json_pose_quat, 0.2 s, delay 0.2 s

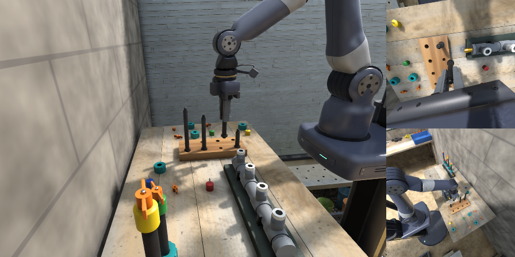R 473 -8 158, 0 0 -100, -17 99 0, 14. Base. Camera 628 636 401, -7 -92 -39, -99 10 -4
{"arm": {"position": [0.473, -0.008, 0.158], "rotation": [0.000, -0.084, 0.996, -0.002], "gripper": 0.014}, "base": [0.000, 0.000, 0.000]}

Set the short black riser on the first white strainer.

{"arm": {"position": [0.454, 0.084, 0.190], "rotation": [0.001, -0.084, 0.996, 0.001], "gripper": 0.008}}
